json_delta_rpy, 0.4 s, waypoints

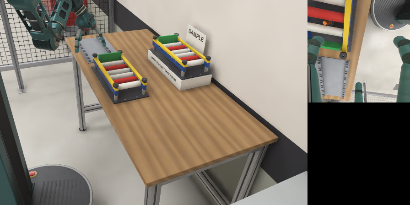R 274 369 174, 1 0 -100, -100 6 -1, 148, tips 0 -84 153, 73 42 152, -73 42 152. Base. Camera 346 -976 756, 18 80 -57, 98 -17 7

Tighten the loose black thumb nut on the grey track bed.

{"done": true}
